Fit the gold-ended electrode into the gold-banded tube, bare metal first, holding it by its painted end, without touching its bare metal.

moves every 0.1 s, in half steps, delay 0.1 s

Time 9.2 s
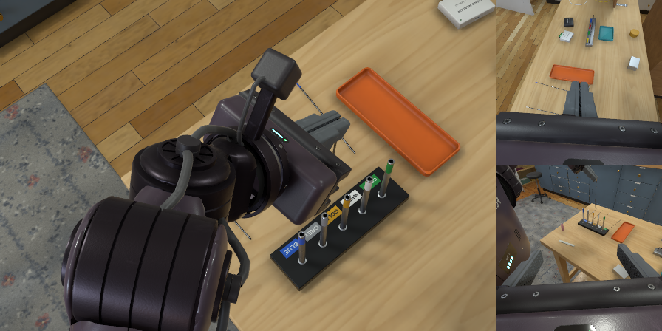C563 R624606275410539520519495598110e711642232 L512619321555559560572503431001e464612210

L501502494
hold
hold
hold
hold
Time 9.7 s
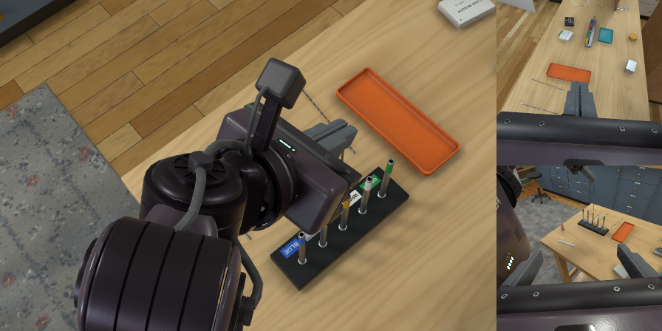C563 R624606275410539520519495598110e711642232 L513620319555558560574500433001e464613208

L495500497
hold
hold
hold
hold
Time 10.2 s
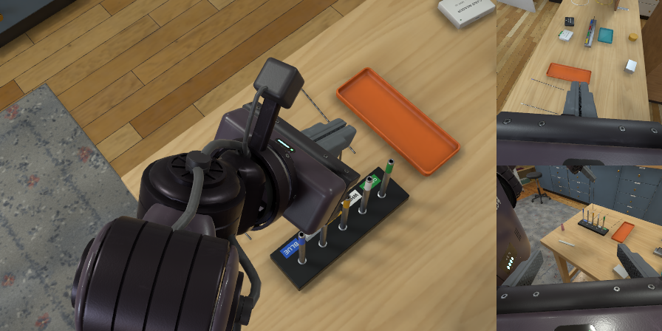C563 R624606275410539520519495598110e711642232 L512619319555558560574500432001e464613208

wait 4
L505504498497500501500
L514506498
L514506498499500502500
L508506497
hold
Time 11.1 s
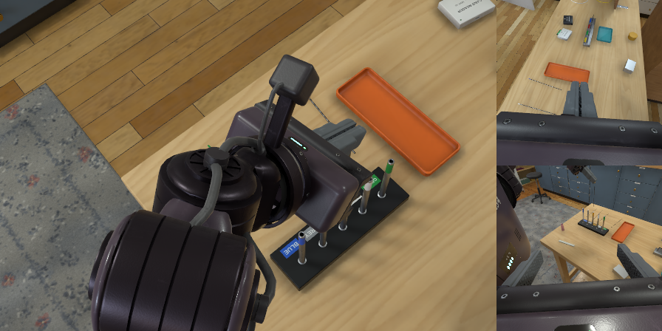C563 R624606275410539520519495598110e711642232 L515620320554560559574500433001e464612209

L499502497
hold
hold
L496504498
L496506498
L496506498
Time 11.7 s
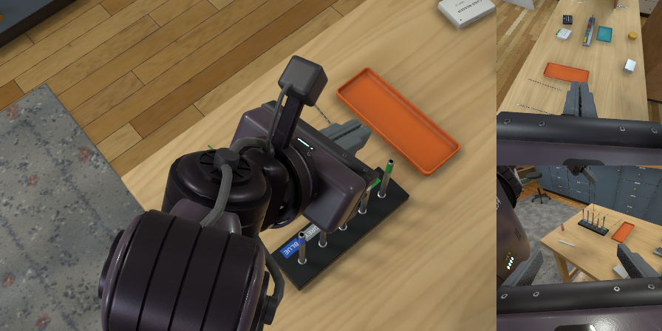C563 R624606275410539520519495598110e711642232 L516621320554560559574500432001e464612209

L496506498
L496508498
L497508496
L497506496
hold
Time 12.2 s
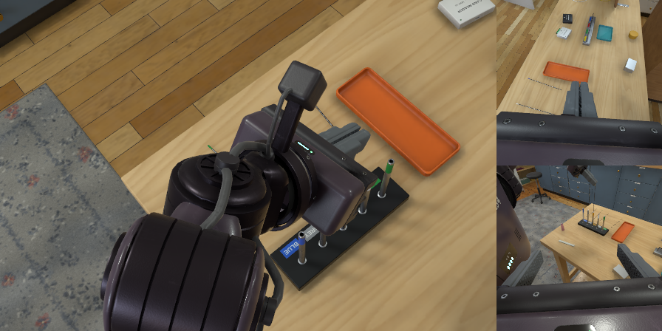C563 R624606275410539520519495598110e711642232 L516622320554560559574500433001e464612209

hold
L496516498
L496532498
L497550496
L497562496
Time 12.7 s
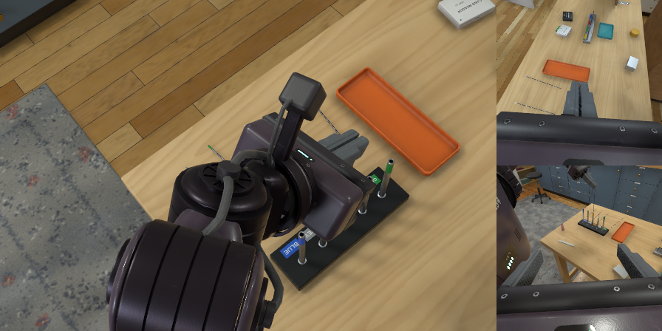C563 R624606275410539520519495598110e711642232 L516627320554560559574500432001e464612207

L496566498e498498504
L496566498e499502506
L496554498
L496542496
R497500496 L496528496
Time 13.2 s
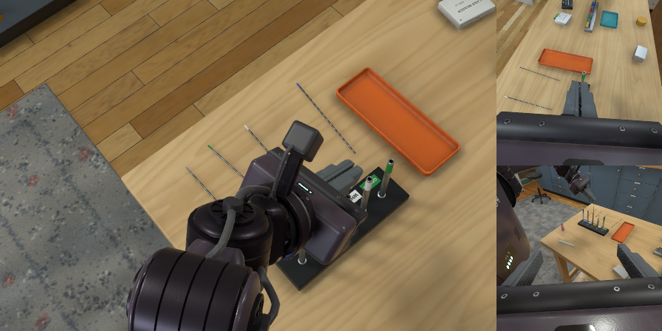C563 R624606275410539520519495598110e711642232 L516643320554560559574500432001e466613203

L497516496
L496510498
L496506498
L496504498
hold
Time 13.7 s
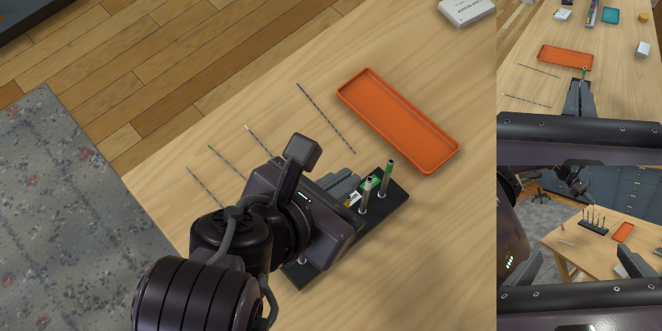C563 R624606275410539520519495598110e711642232 L516646320554560559574500432001e466612202

hold
L499502497500500500523
hold
hold
L496502498
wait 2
L493496492
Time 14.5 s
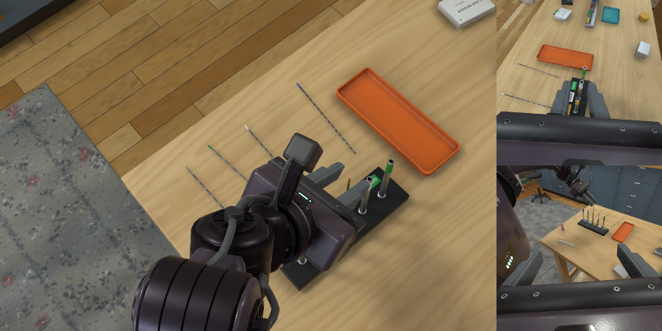C563 R624606275410539520519495598110e711642232 L516647320554560559574500432024e466612202

L486486484
L475470474
L463454462
L458448454
L456446454e505506489
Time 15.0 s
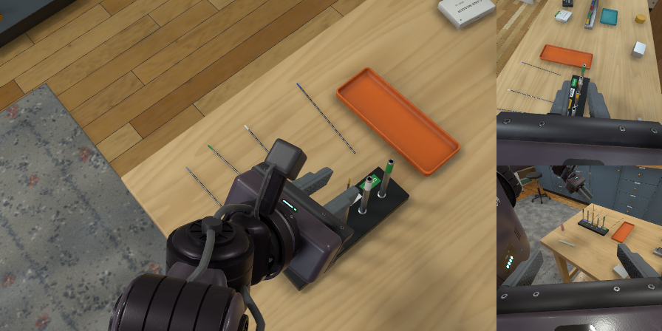C563 R624606275410539520519495598110e711642232 L511640314554560559574501433024e469613196

L461454461
L473468473
L483482485
hold
hold
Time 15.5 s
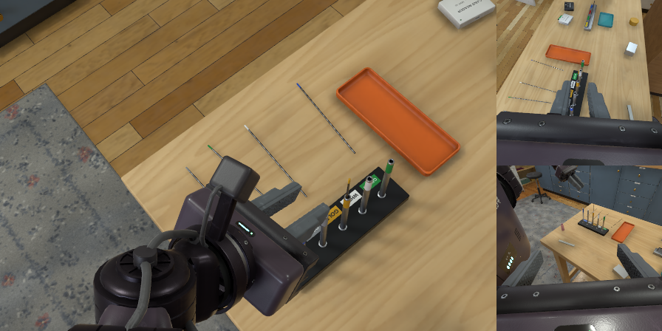C563 R624606275410539520519495598110e711642232 L503629306554560560574501433024e471614191

hold
hold
hold
hold
hold
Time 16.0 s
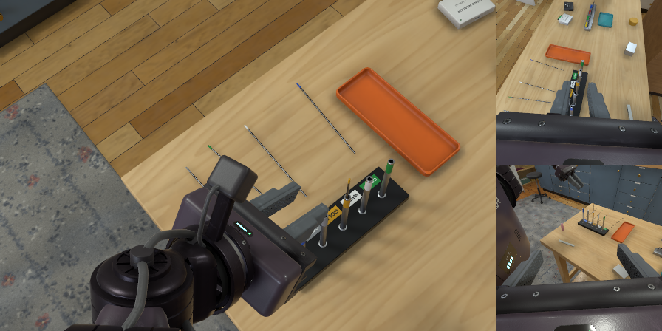C563 R624606275410539520519495598110e711642232 L503629306554560559574500433024e471614191

hold
hold
hold
hold
hold
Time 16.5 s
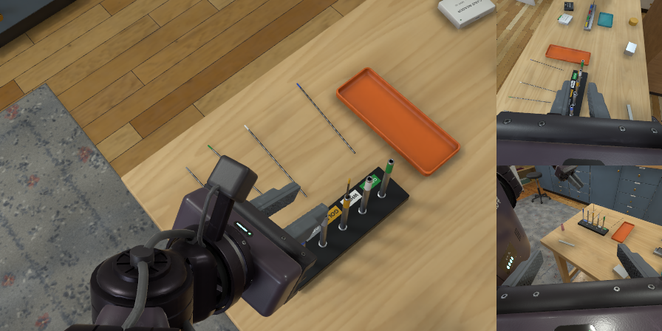C563 R624606275410539520519495598110e711642232 L503629306554560559574500432024e471614191

done
